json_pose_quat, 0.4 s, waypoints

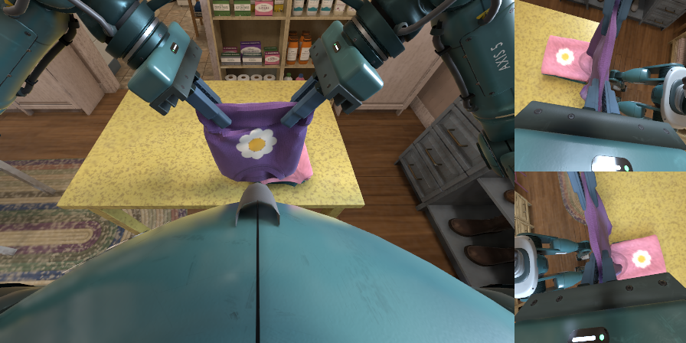R 349 -52 1074, 0 58 -82, 100 2 1, 8. L 347 57 1074, 1 -57 -82, -100 0 -1, 8. Base. Head 0 56. Camera 101 0 1280, 56 0 -83, 0 -100 0
{"right": {"position": [0.349, -0.052, 1.074], "rotation": [0.212, -0.667, -0.681, -0.216], "gripper": 0.008}, "left": {"position": [0.347, 0.057, 1.074], "rotation": [0.209, 0.675, -0.674, 0.214], "gripper": 0.008}, "base": [0.000, 0.000, 0.000], "head": [0.002, 0.979]}

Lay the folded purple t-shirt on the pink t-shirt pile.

{"right": {"position": [0.348, -0.052, 1.075], "rotation": [0.212, -0.667, -0.681, -0.215], "gripper": 0.005}, "left": {"position": [0.346, 0.057, 1.074], "rotation": [0.210, 0.675, -0.674, 0.213], "gripper": 0.004}, "base": [0.018, -0.042, 0.003]}
